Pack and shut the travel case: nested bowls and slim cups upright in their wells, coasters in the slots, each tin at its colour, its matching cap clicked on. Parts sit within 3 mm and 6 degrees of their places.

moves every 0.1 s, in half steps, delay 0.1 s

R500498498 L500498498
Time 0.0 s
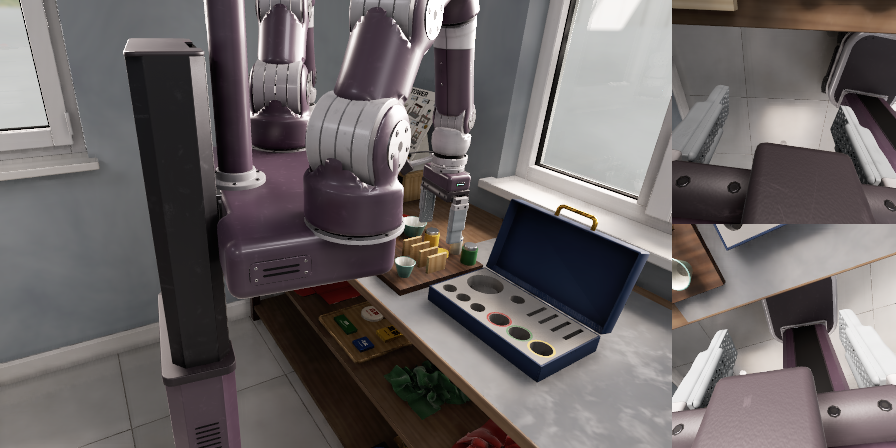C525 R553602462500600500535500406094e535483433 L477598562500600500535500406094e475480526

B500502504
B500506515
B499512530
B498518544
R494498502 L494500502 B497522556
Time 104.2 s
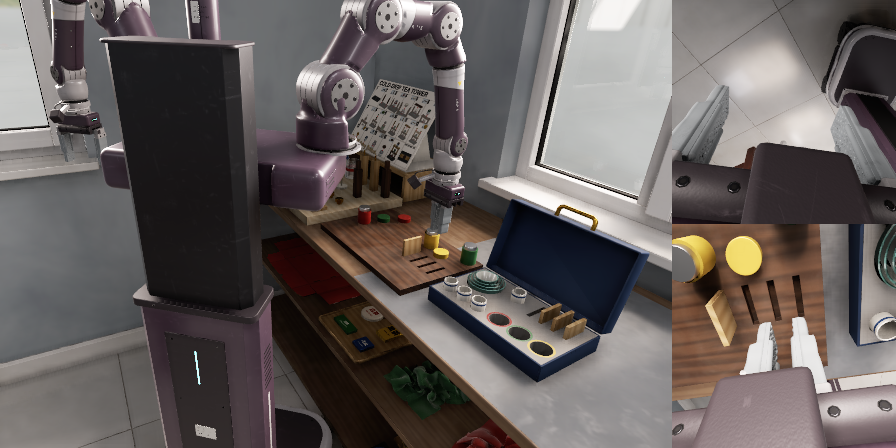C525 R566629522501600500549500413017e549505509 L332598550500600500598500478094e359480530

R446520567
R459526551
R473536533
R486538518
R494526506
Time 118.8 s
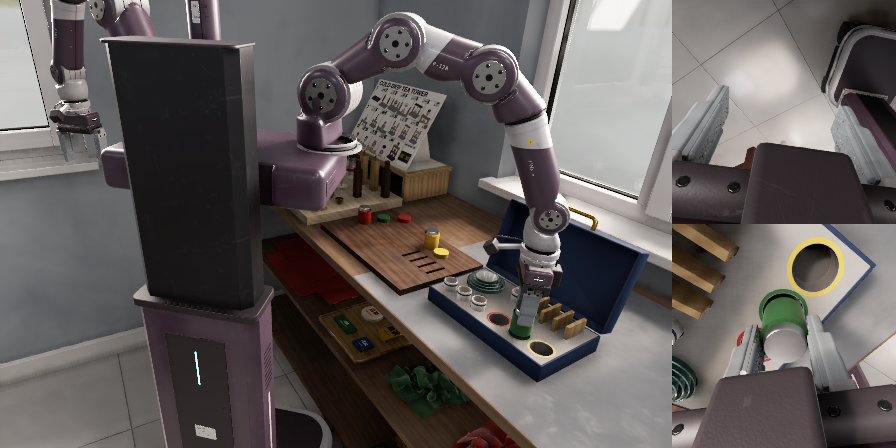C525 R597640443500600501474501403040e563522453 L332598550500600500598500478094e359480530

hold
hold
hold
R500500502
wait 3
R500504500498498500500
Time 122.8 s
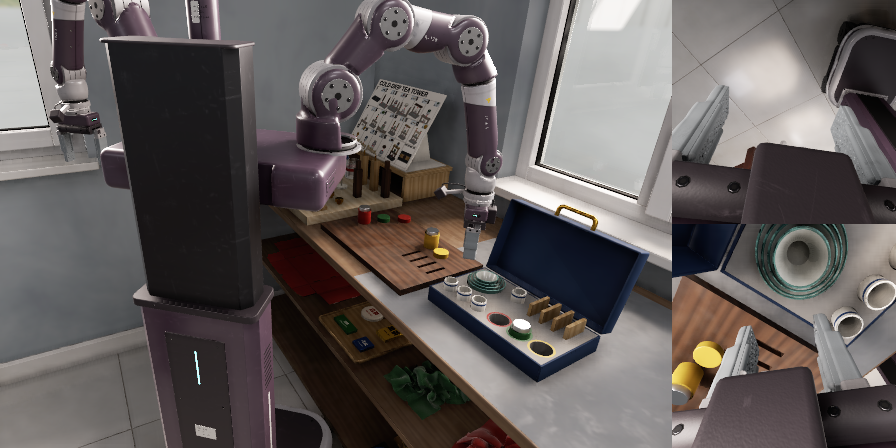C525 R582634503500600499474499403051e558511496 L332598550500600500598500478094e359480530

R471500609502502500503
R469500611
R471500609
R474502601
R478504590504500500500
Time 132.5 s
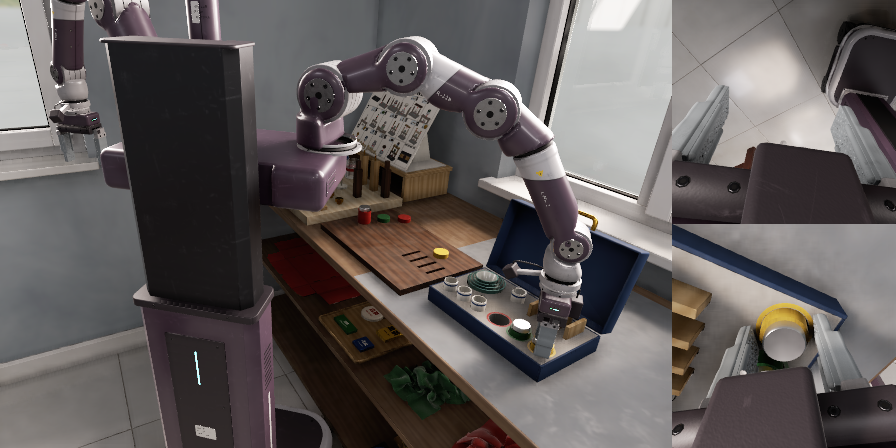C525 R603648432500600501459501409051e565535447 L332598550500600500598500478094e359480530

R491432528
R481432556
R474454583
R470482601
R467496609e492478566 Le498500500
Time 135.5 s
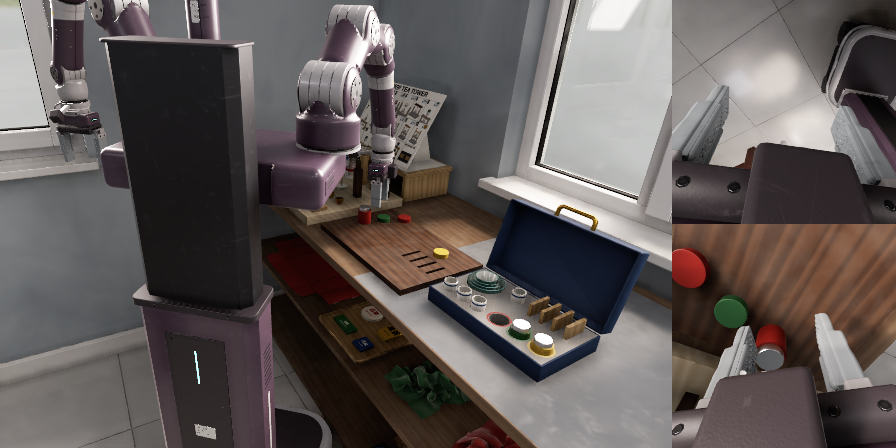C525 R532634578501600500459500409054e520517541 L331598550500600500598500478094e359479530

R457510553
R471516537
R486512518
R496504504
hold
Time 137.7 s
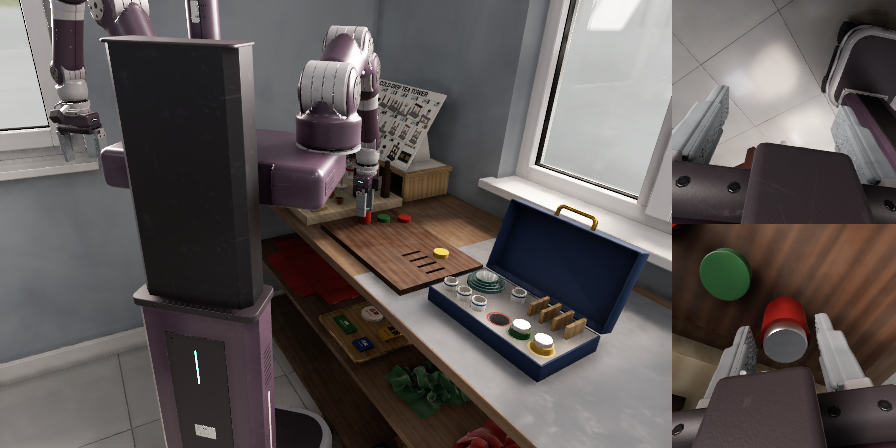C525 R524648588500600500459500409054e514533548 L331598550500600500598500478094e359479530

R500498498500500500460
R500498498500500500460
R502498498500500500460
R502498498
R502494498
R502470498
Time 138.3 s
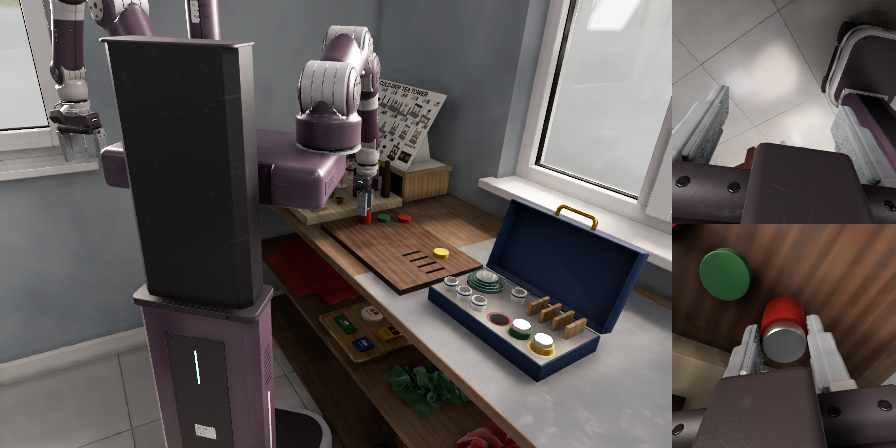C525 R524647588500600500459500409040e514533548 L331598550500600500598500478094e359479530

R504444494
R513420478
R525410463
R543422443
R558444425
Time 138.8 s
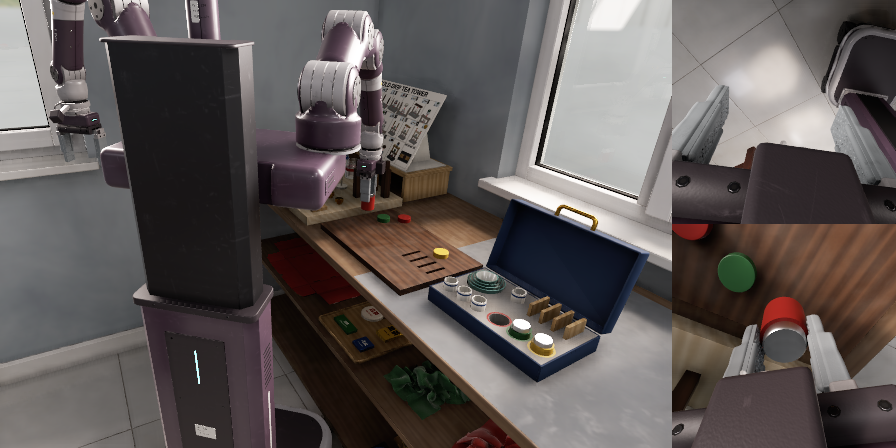C525 R526632585500600501459501409040e515517544 L331598550500600500598500478094e359479530

R566470415
R570488410
R570496408
R570498408
R568500406
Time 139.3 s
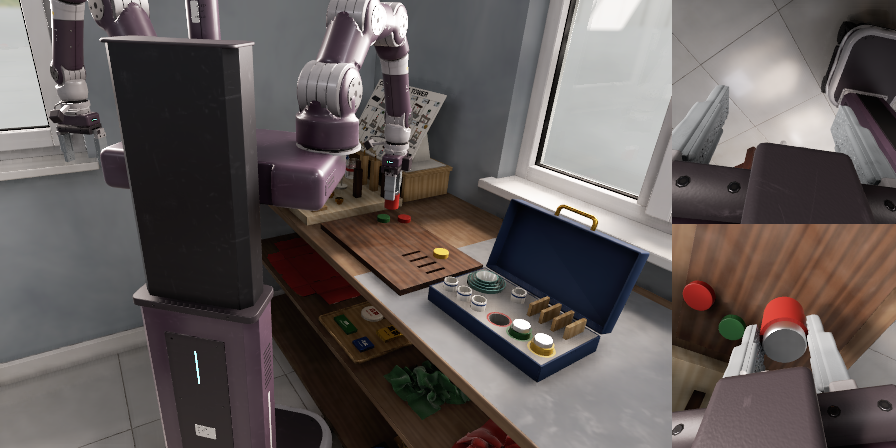C525 R544624563500600501459501409040e527505532 L332598550500600500598500478094e359480530

R566500403
R564500401
R562500401
R558500401
R556498399
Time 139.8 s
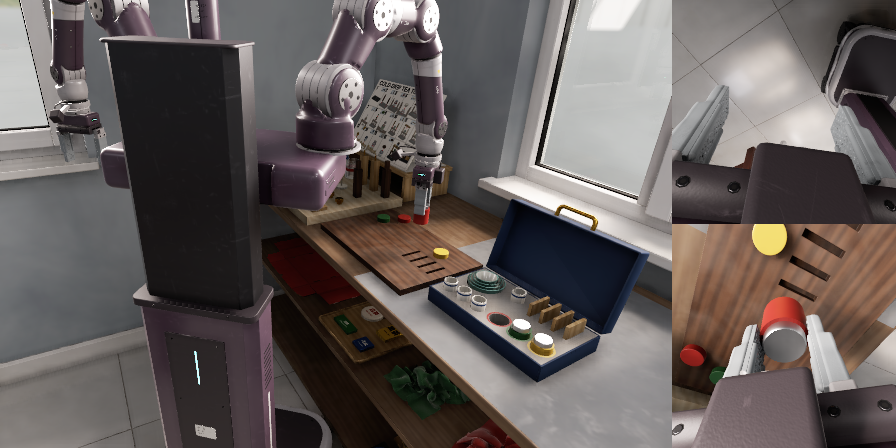C525 R561624538500600501459501409040e540502518 L332598550500600500598500478094e359480530

R554500395
R552500395
R548500395
R544498393
R541498391
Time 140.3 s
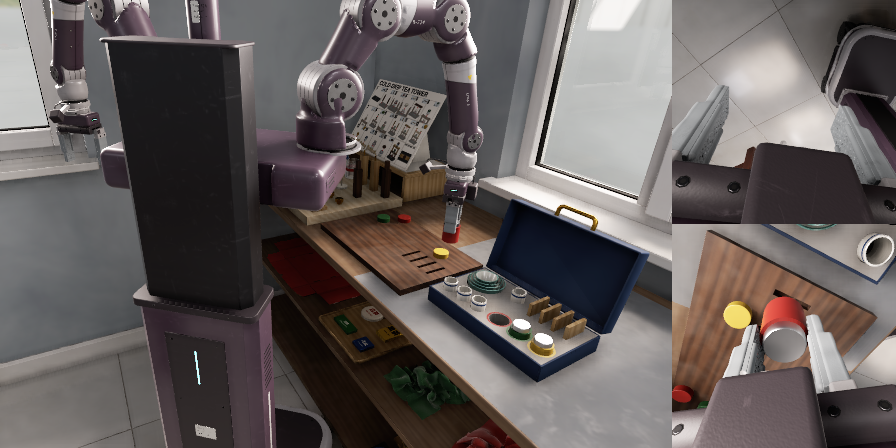C525 R575624511500600501459501409040e551501500 L332598550500600500598500478094e359480530

R539500391
R535500389498502500500
R531500389
R527500389
R523502388
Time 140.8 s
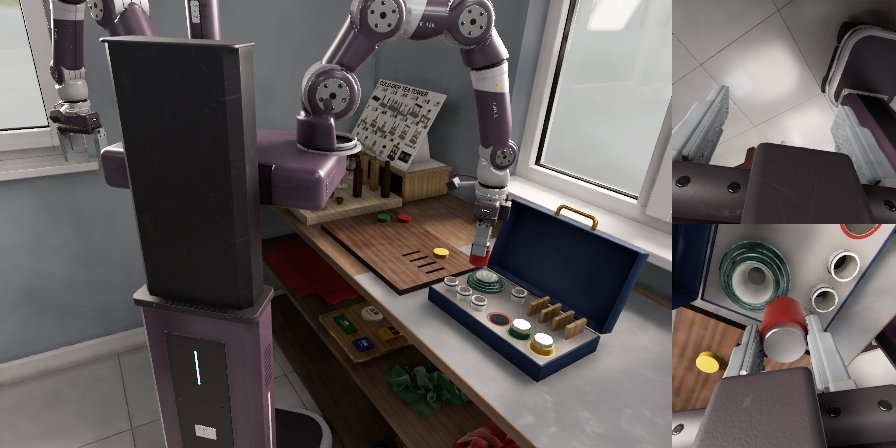C525 R585624482500600501458501409040e557502480 L332598550500600500598500478094e359480530

R518512396
R516526410
R512542434
R507552458
R505556478
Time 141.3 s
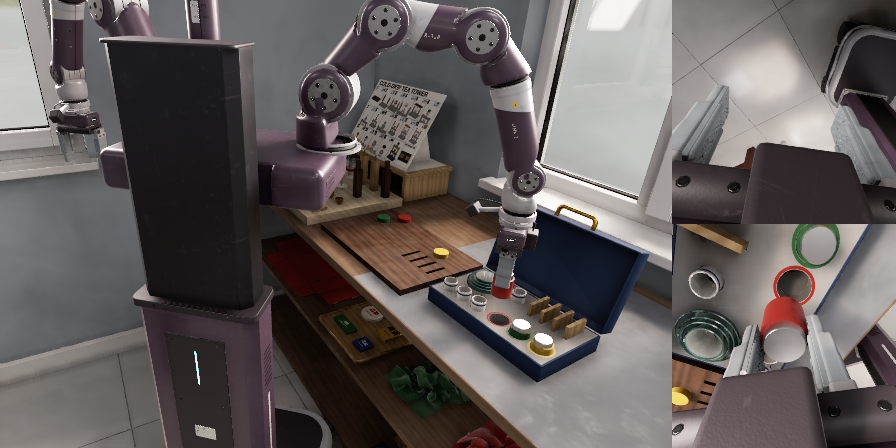C525 R590630458500600501458501409040e560509463 L332598550500600500598500478094e359480530

R502550492
R500530498
hold
hold
hold
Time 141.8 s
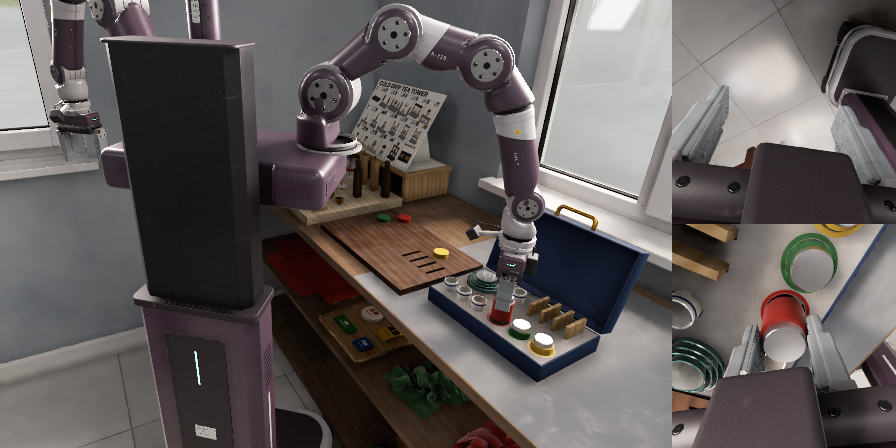C525 R590640455500600500458500409040e563518461 L332598550500600500598500478094e359479530

hold
R500500500
hold
R498504498
R498506498
R500508500
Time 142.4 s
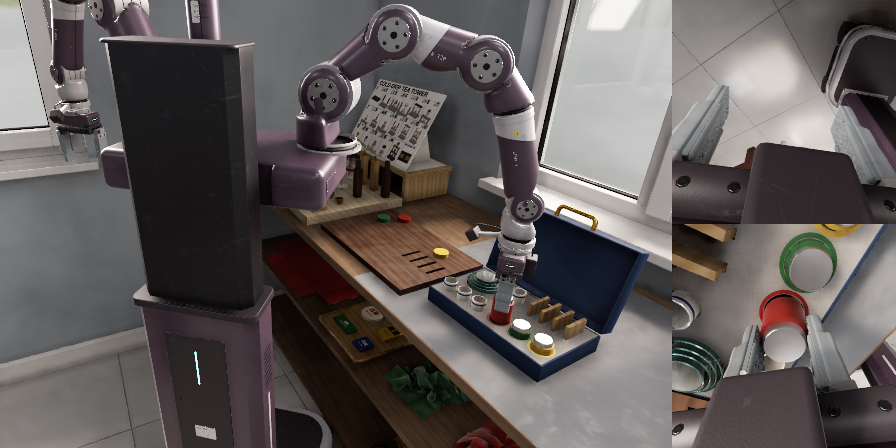C525 R590641454500600500458500409040e563518461 L332598550500600500598500478094e359479530

R500510500
R500510500
R500508500
hold
hold
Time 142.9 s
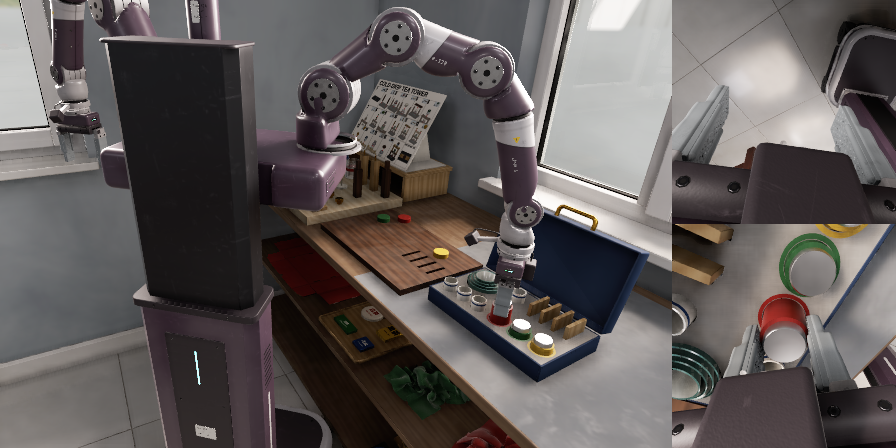C525 R590643455500600500458500409040e563521460 L332598550500600500598500478094e359480530

hold
hold
hold
R498498500
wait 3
R500512502
R500524502
R500528500
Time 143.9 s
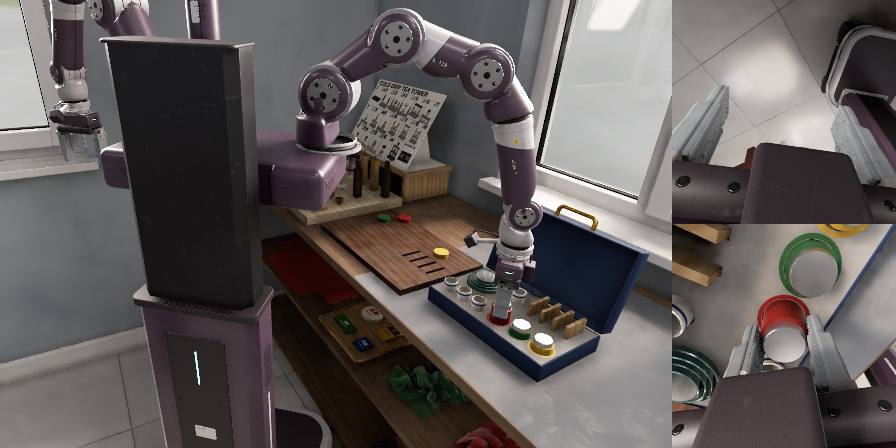C525 R590645455500600500458500409040e563522460 L332598550500600500598500478094e359479530

R500524500
R498514500
R498504500500500500511
hold
hold
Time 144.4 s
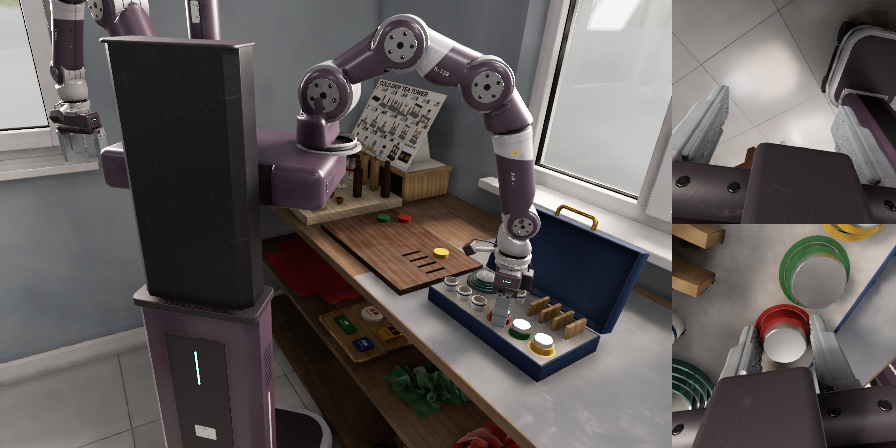C525 R590649455500600500458500409052e564526460 L332598550500600500598500478094e359479530

hold
R500494500
R500472500
R498448506
R493432528
R489430556
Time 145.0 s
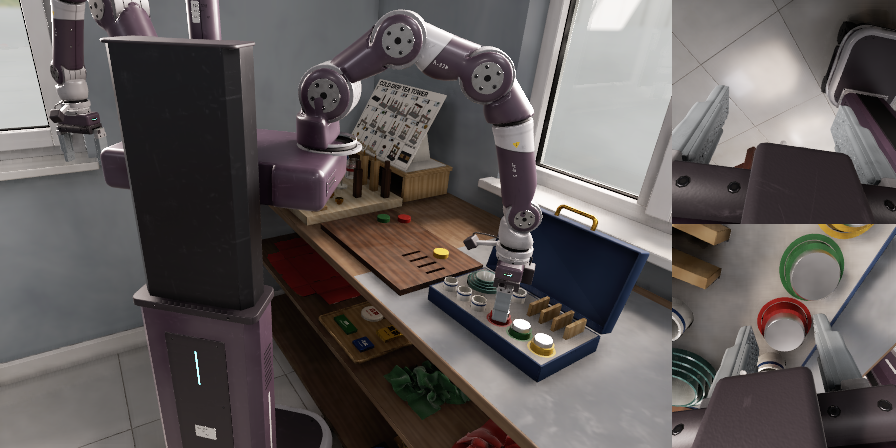C525 R590644455501600500458500409051e563521461 L332598550500600500598500478094e359479530

R484448584
R480472602
R480488608502498500500
R479496610
R479500610e484502578 Le498500500
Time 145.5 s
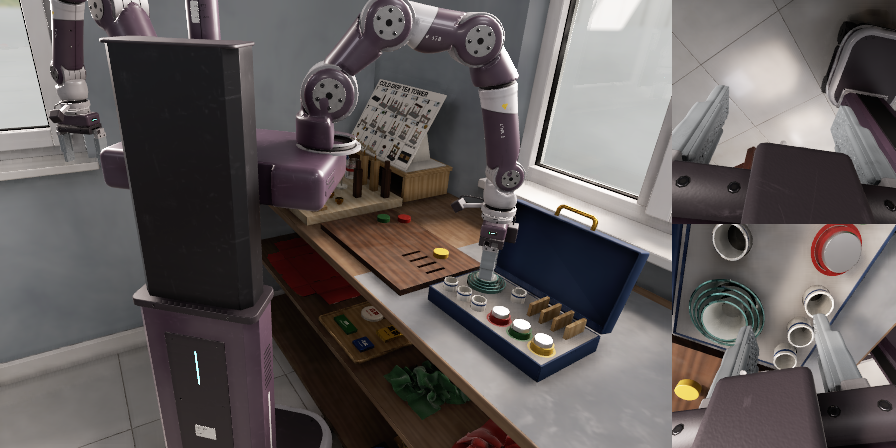C525 R586632477501600500459500409051e560509477 L332598550500600500598500478094e359479530

R479500610
R477500610502498502500
R477500610502498502503
R479502612
R480504608
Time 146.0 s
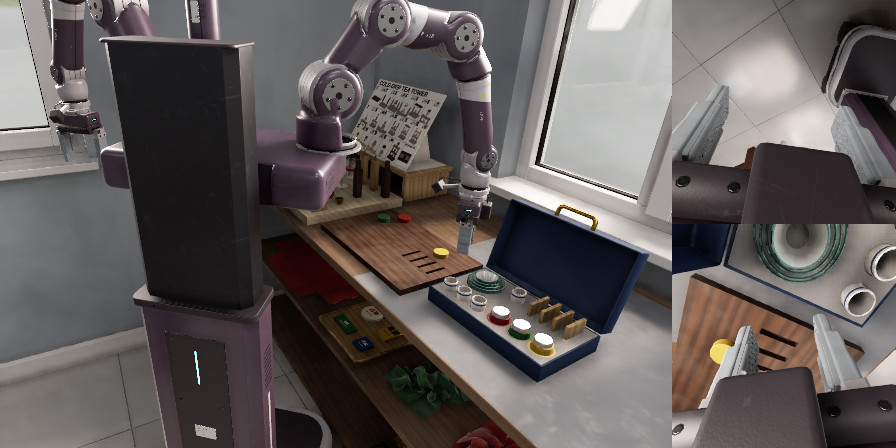C525 R580632506500600500460500408055e556509497 L332598550500600500598500478094e359479530

R482514600
R484526588
R486538566
R491546548
R495550528
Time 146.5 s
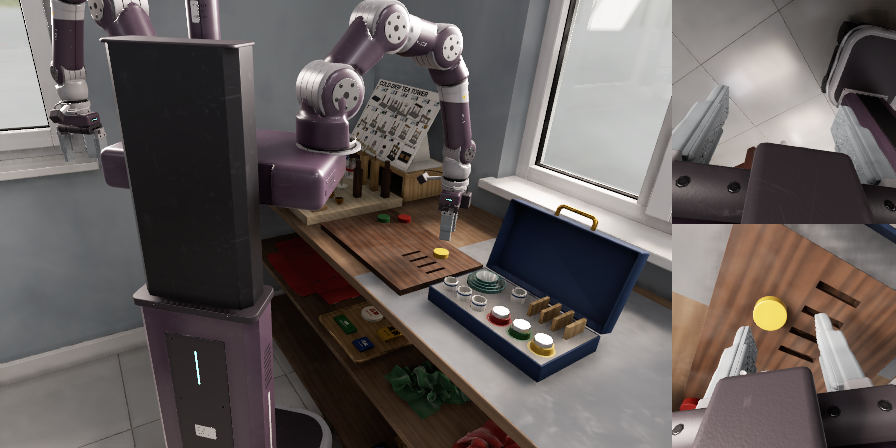C525 R576638530500600500460500408054e552516514 L332598550500600500598500478094e359479530

R498548514
R500528504
R500508500
hold
hold
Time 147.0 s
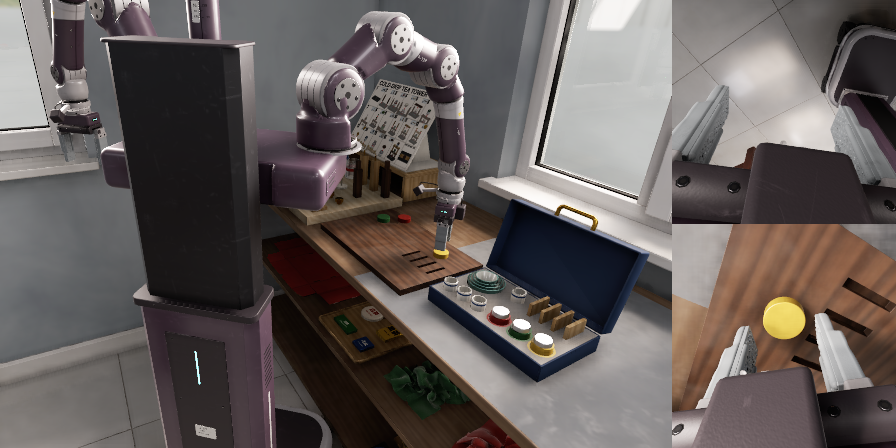C525 R575647535500600500460500408054e552525517 L332598550500600500598500478094e359479530

R500514500
R500530500
R498534500
R498528498
R500516498
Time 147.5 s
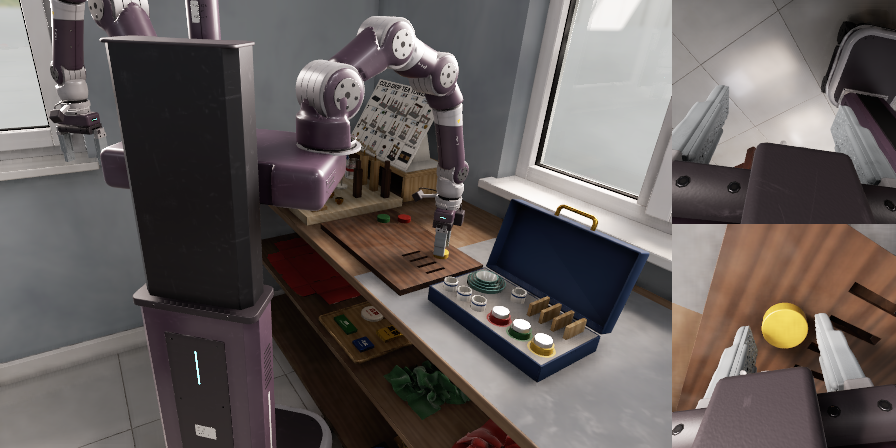C525 R575652535500600500460500408054e552530518 L332598550500600500598500478094e359479530

hold
hold
hold
R500500498500500500460
R500500498500500500460
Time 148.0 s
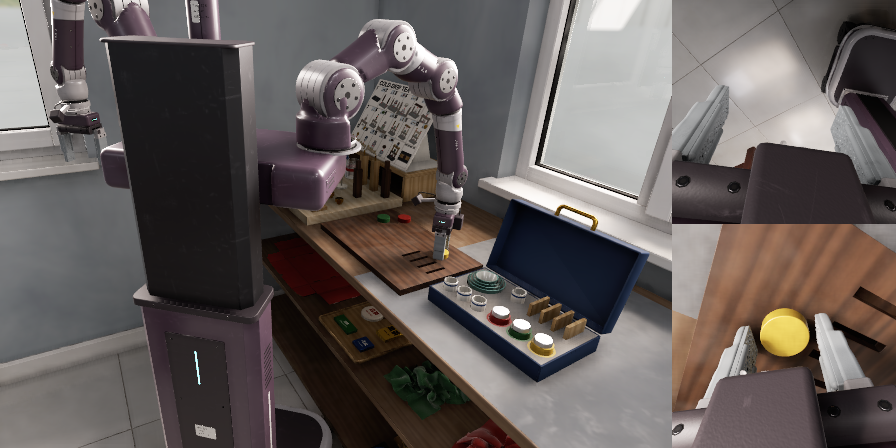C525 R575654535500600501460500408052e553532518 L332598550500600500598500478094e359479530

R500498498500500500460
hold
R500484498
R500458494
R505434476
R511424450
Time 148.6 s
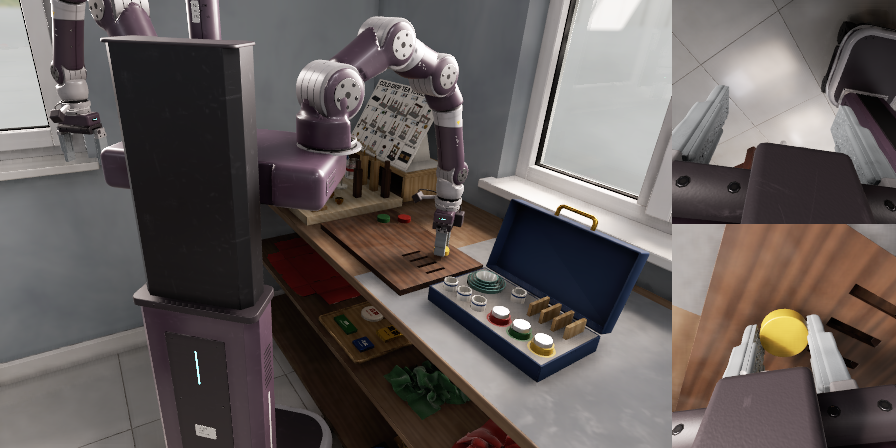C525 R575651534500600501460501408041e552528517 L332598550500600500598500478094e359479530

R520434424
R526458405
R530478393
R531492387
R531498387
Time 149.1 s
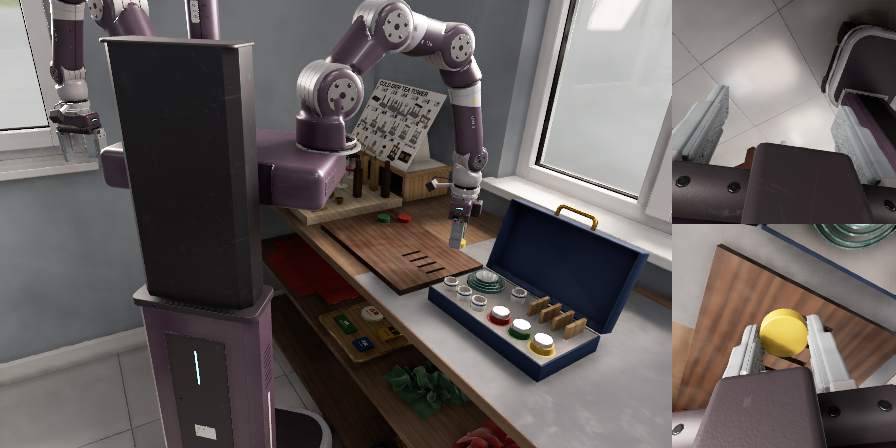C525 R580637514500600501460501408041e556514503 L332598550500600500598500478094e359479530

R531500387
R531500387
R531500387
R531498387498502500500
R531498387
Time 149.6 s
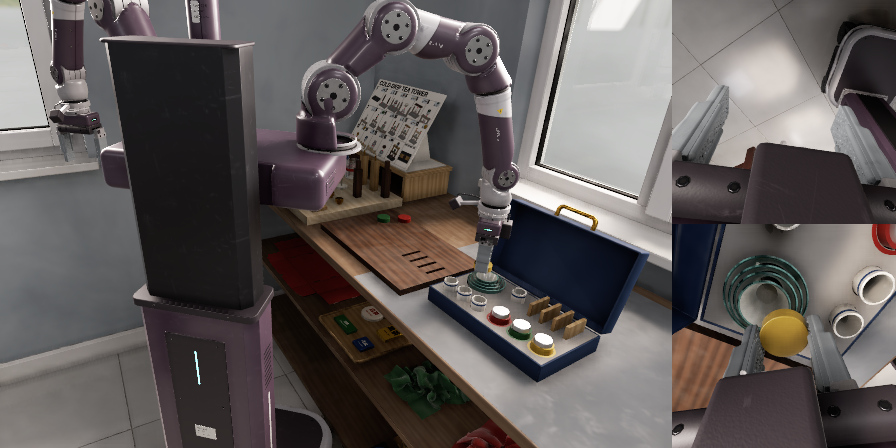C525 R589636485500600501460501408041e562514481 L332598550500600500598500478094e359479530

R531500387
R531500387
R529498387
R529500387
R528502395
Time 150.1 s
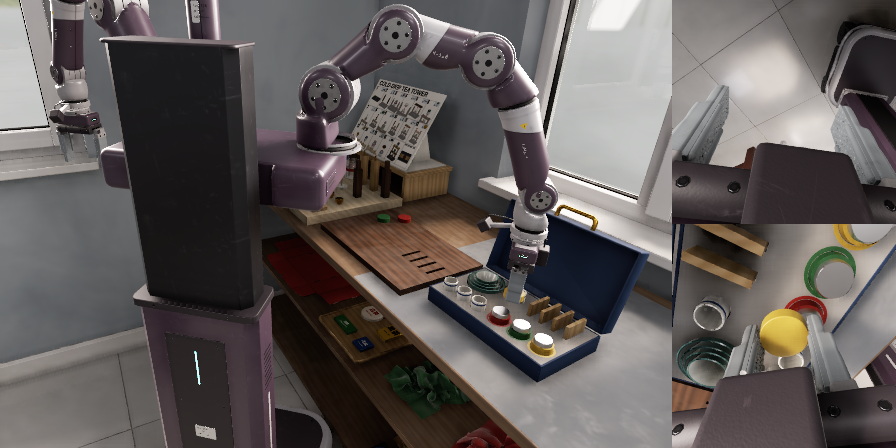C525 R597636455500600501459501409041e564518461 L332598550500600500598500478094e359479530

R526504407
R520510426
R513522448
R509522470
hold
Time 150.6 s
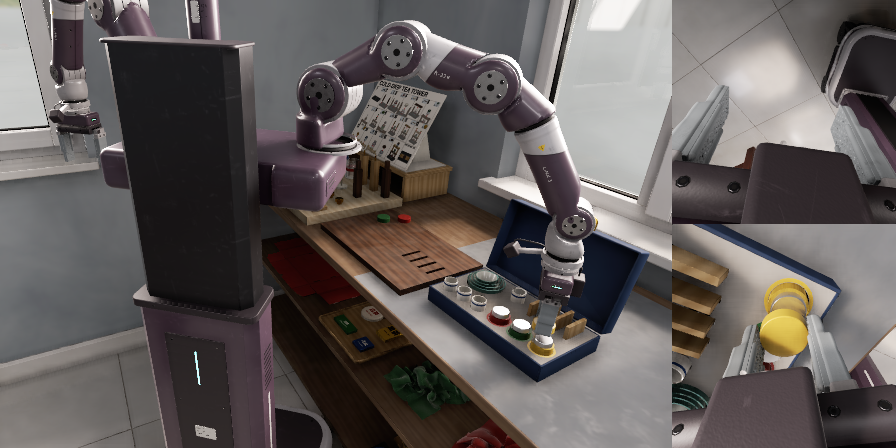C525 R603639433500600501459501409041e564526448 L332598549500600500598500478094e359479530

R500502498498502500500
hold
hold
hold
R500502502
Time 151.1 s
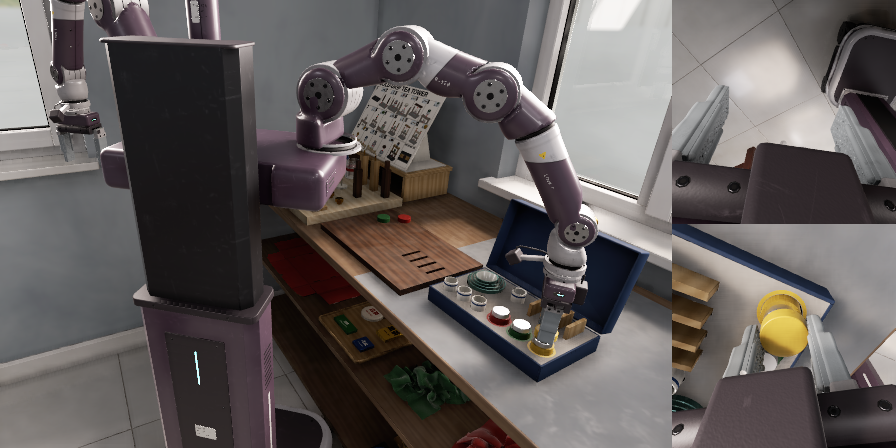C525 R603641431500600500458500409041e564528447 L332598550500600500598500478094e359479530

R500508504
R500512504
R500514502
R500518502
R500520502
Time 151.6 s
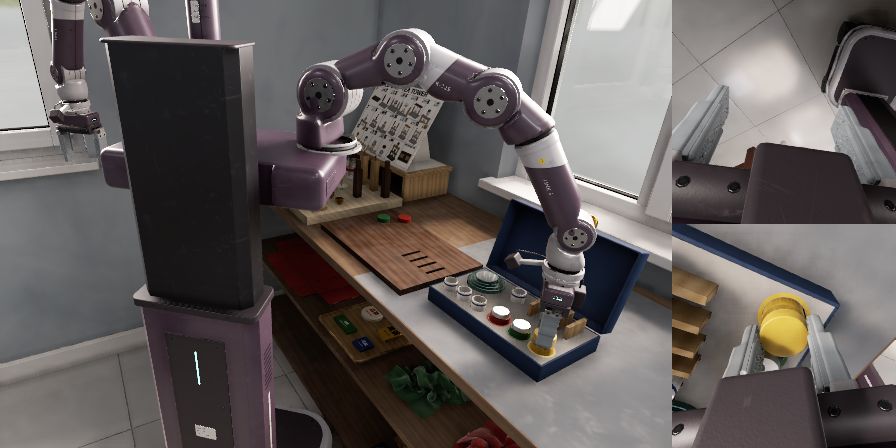C525 R603644432500600500458500409041e564530448 L332598550500600500598500478094e359479530

R500522500
R498526500
R498526500
R498522500
R498508500
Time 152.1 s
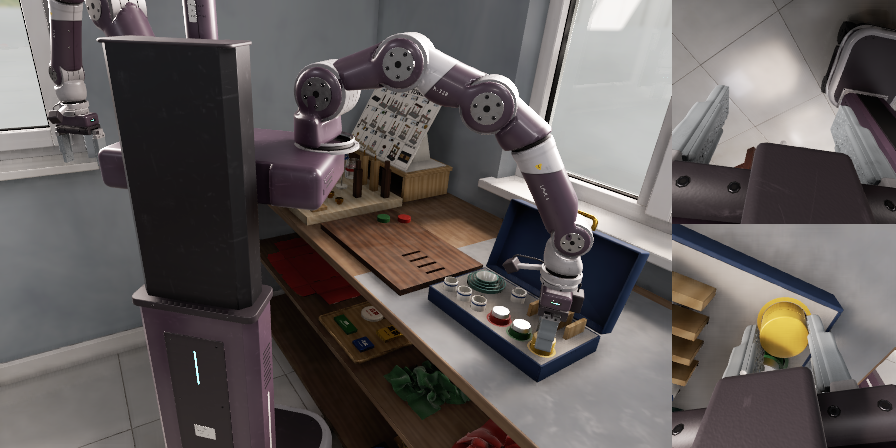C525 R604646432501600500458500409041e565534448 L331598550501600500598499478094e359479530

R498494500
R498480500
R500468500
R498476502
hold
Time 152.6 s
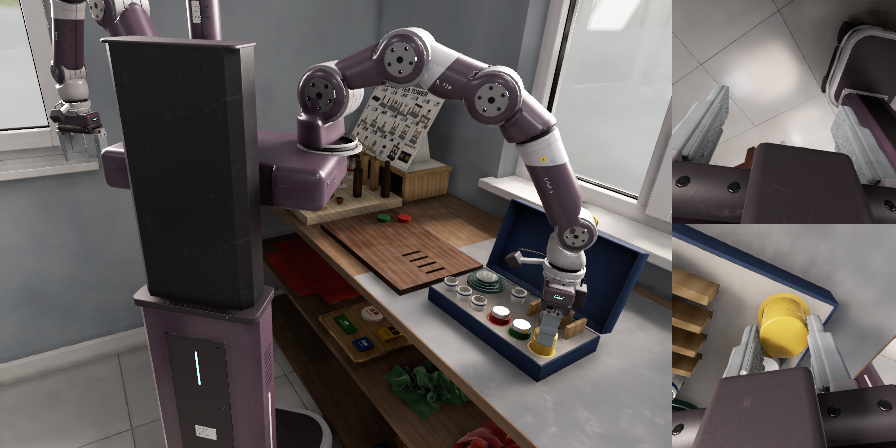C525 R604642432500600500458500409041e564529448 L332598550500600500598500478094e359479530

hold
hold
R500506500
R498514500
R498518502500498498500
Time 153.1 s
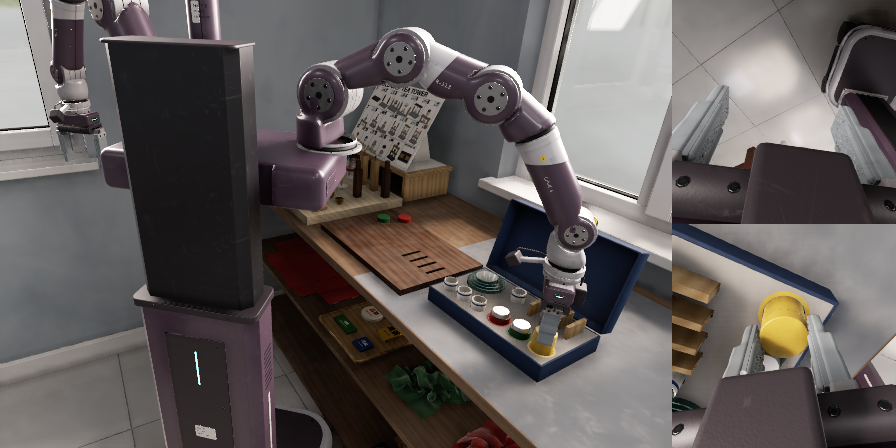C525 R603643432500600500458500409041e564529448 L332598550500600500598500478094e359479530

R500518502
R500510500
R500502500500500500510
hold
hold
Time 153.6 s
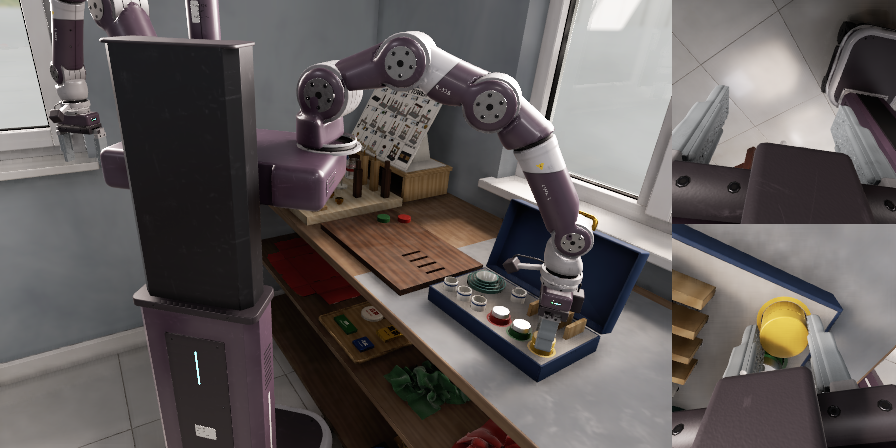C525 R603646432500600500459500409051e564532447 L332598550500600500598500478094e359479530

hold
R500494502
R498474504
R496450512
R487442542
R476448573
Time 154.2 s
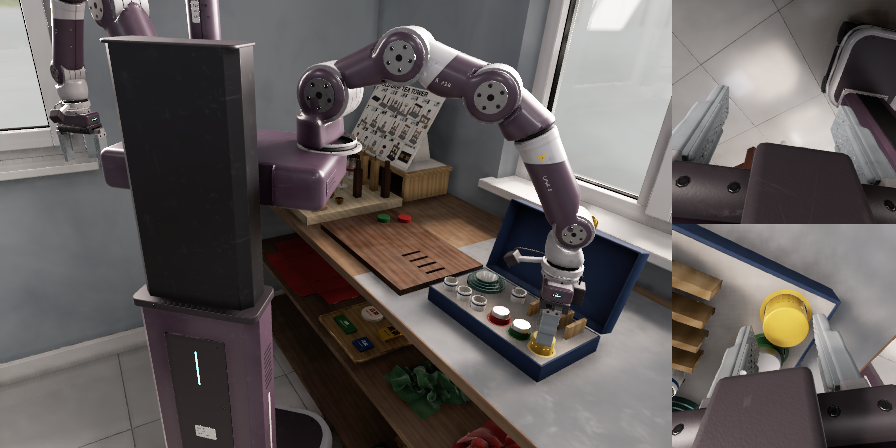C525 R603641433501600500459501409051e564527448 L332598550500600500598500478094e359479530

R470464593
R468482603
R468494607
R468500607
R468500607
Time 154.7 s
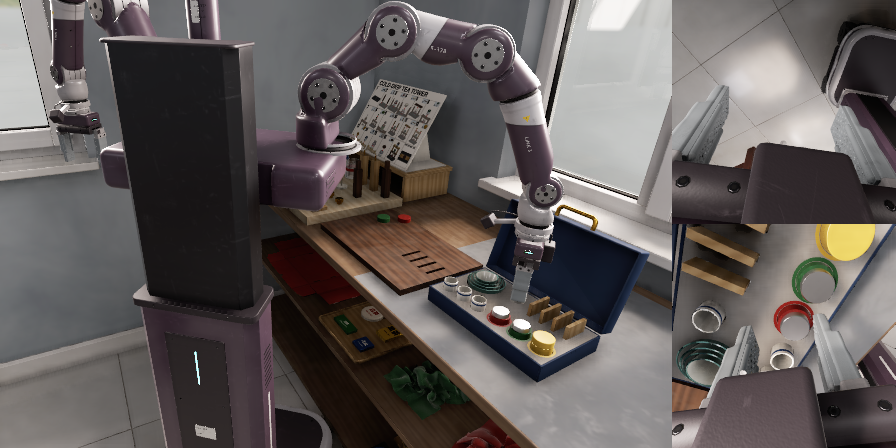C525 R596632457501600500459500409051e563513463 L332598550500600500598500478094e359479530

R468500607
R468500607502498500500
R466500607
R468500607
R468500605
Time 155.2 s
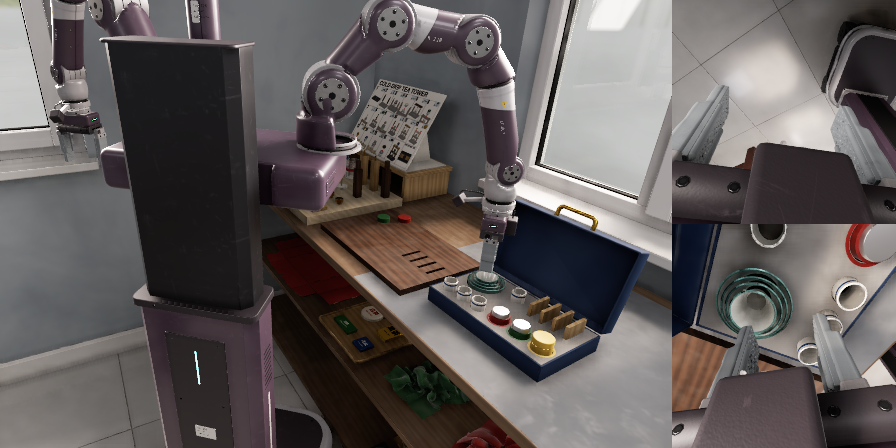C525 R588632485501600499460500408051e561510483 L332598550500600500598500478094e359479530

R468500607
R468500607
R468500607502498502500
R468500605
R468500605
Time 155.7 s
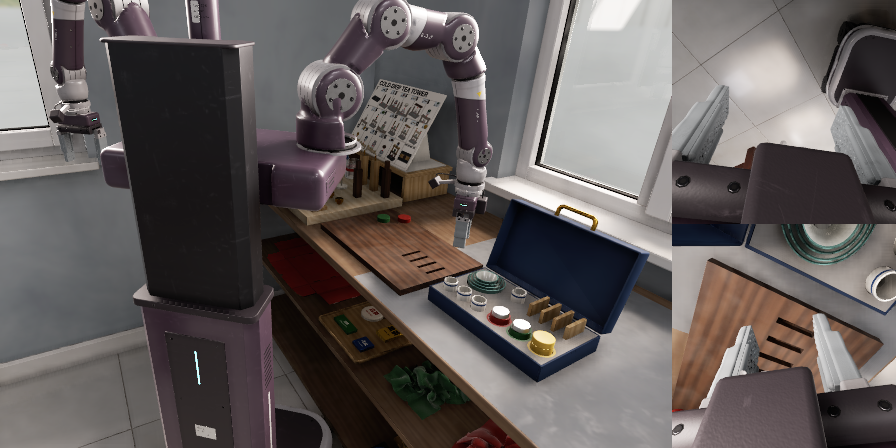C525 R580632514500600499460500408051e555510503 L332598550500600500598500478094e359479530

R468500605502500500503
R468500605
R468498605
R470498607
R468500607
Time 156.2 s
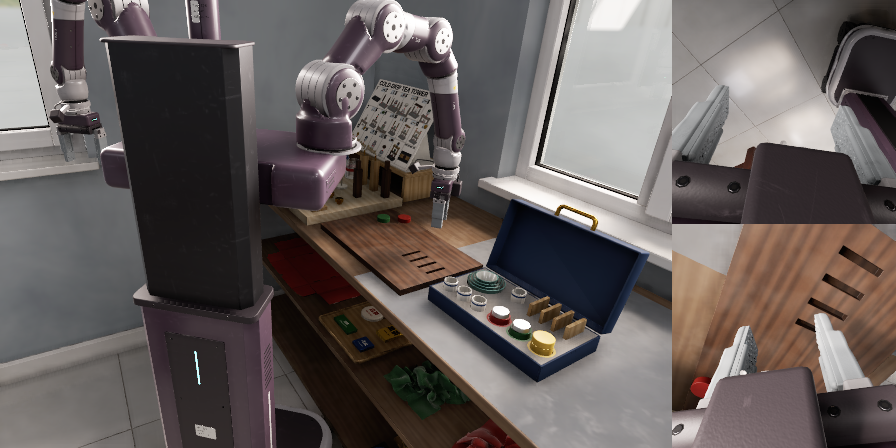C525 R571632542500600499461499408054e546513521 L332598550500600500598500478094e359479530

R468500605502498500500
R468498603
R468500605
R470504603
R474514595
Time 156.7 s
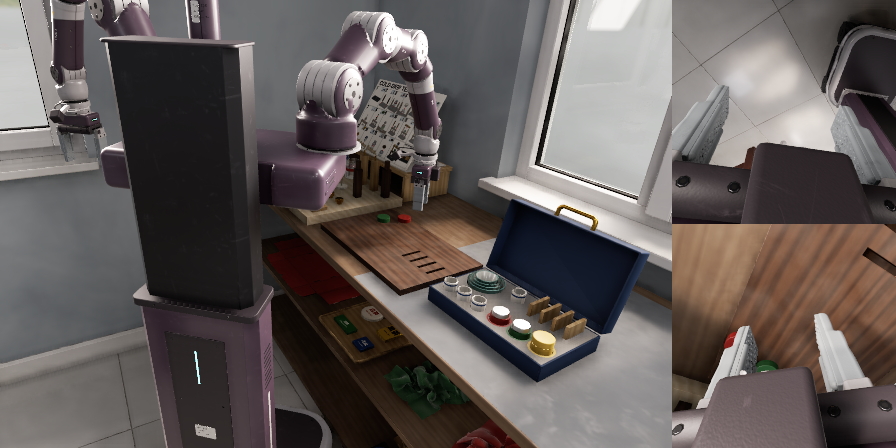C525 R563633571500600499461499408054e537520535 L332598550500600500598500478094e359479530

R476526583
R481538564
R487548544
R493552524
R498548512
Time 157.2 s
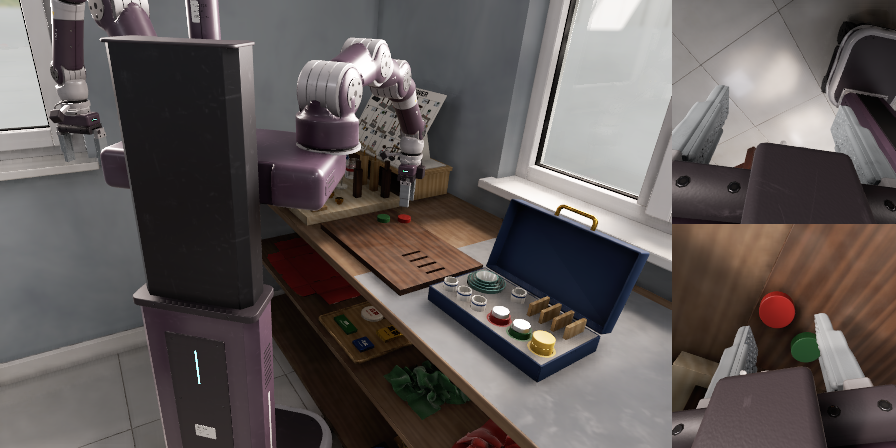C525 R557641591500600499462499408054e532539544 L332598550500600500598500478094e359479530

R500530504
hold
hold
hold
R500514498
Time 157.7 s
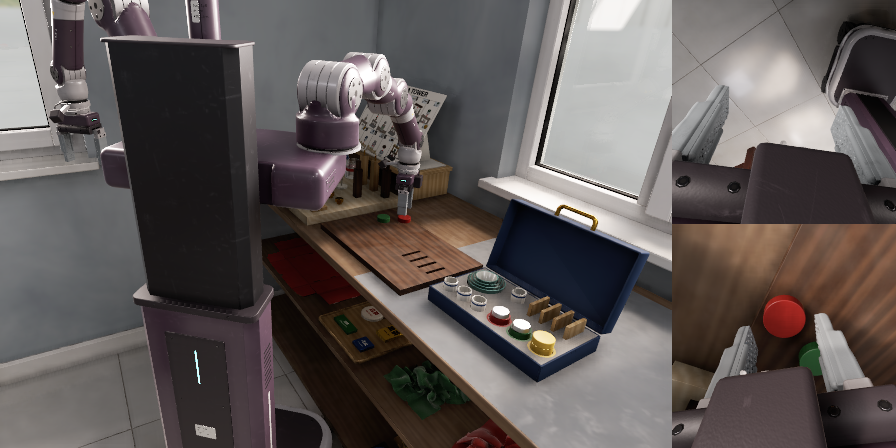C525 R556648593500600500462500408054e531547544 L332598550500600500598500478094e359479530

R502528498
R502534498
R502530498
R500516496
R500504498
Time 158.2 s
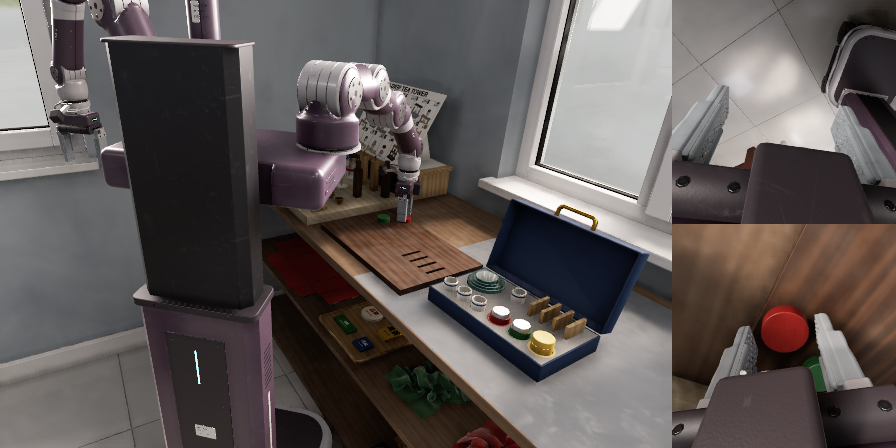C525 R556654593500600500462500408054e531556543 L332598550500600500598500478094e359479530

hold
R500498498
R500498498500500500460
R500498498500500500460
R500498498500500500460
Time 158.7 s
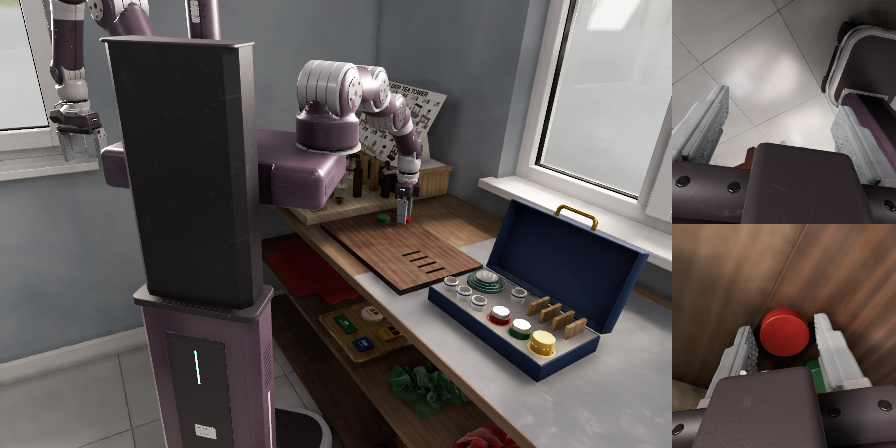C525 R556655593500600500462500408041e531557543 L332598550500600500598500478094e359479530

hold
R502494498
R502472494
R502446488
R507426466
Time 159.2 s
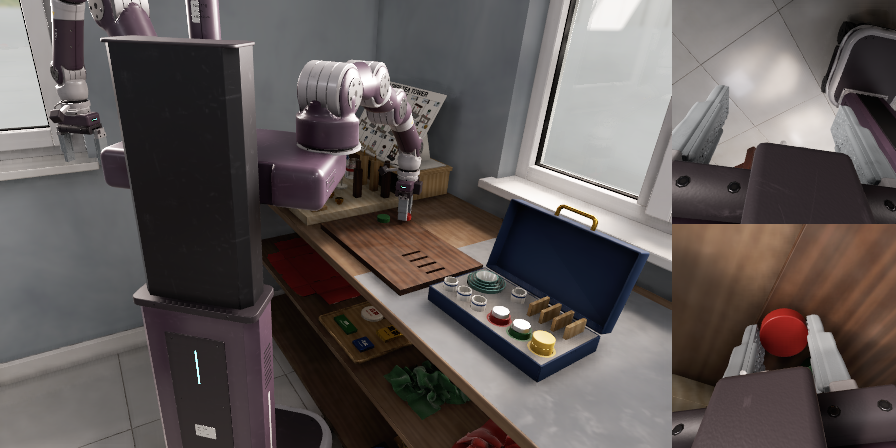C525 R557651592500600500462500408041e531553543 L332598550500600500598500478094e359479530

R513424438
R520440412
R524464397
R527484389
R527496387
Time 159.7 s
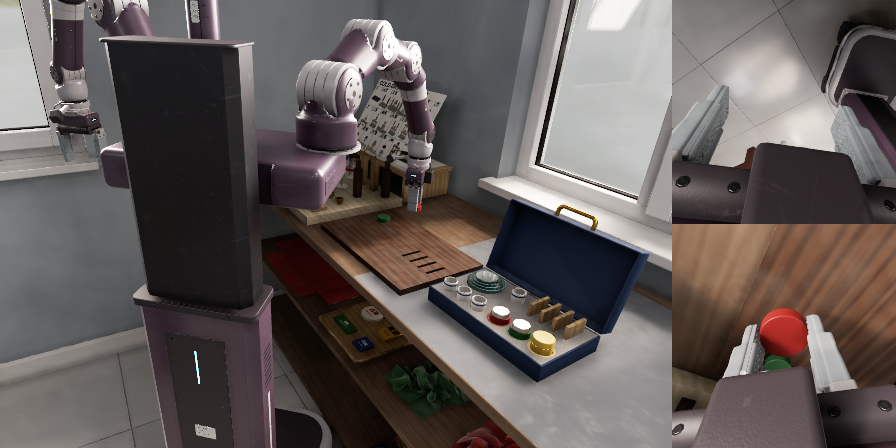C525 R561637573500600501462501408041e536526538 L331598550500600500598500478094e359479530

R527500387
R527500387498502502500
R527500387
R527500387
R527500387
